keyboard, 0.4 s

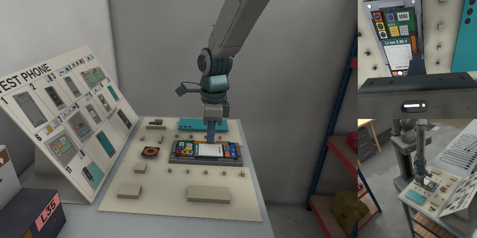R 88 361 607, 0 100 1, 9 -1 100, 0. Camera 390, 0 44 90, 100 1 0

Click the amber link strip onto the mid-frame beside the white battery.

> a34 r26 s7 e1 z40
